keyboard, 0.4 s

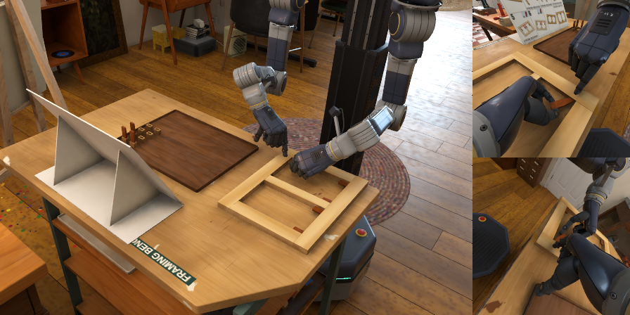R 136 744 1159, -7 100 5, 79 8 -61, 67, tips 15 -9 124, 15 102 125, 7 43 74, -10 40 66, -21 39 60. L 215 762 1066, -17 84 52, 93 -4 36, 5, tips 16 -34 124, 15 -61 125, 7 -45 63, -10 -43 56, -22 -42 51. Base. Camera 778, 2 56 83, 100 -3 0

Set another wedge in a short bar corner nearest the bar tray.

R> x1 L> a5 w8 i2 l2 x5
